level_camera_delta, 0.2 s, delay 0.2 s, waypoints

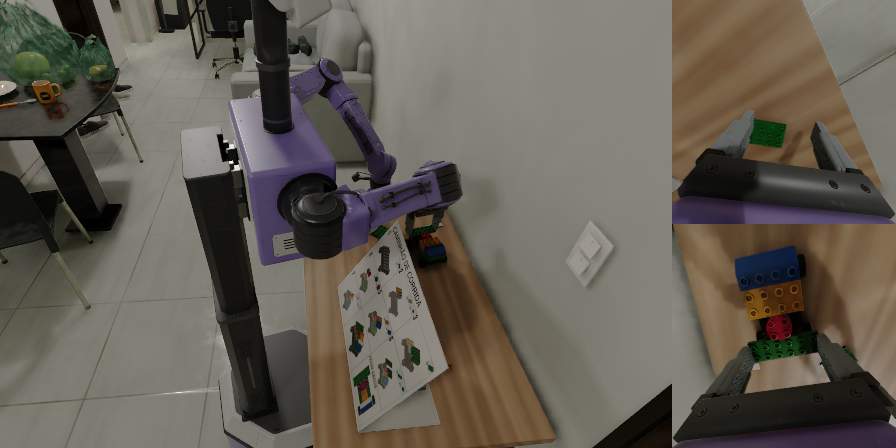R 312 856 970, 0 100 1, -95 0 -32, 88. L 170 888 1068, 1 100 0, 61 0 79, 80. Base. Camera 934, 2 66 75, 100 -3 0

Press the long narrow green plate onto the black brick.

R500504499500501500487 L503500501500500500500 B500500501
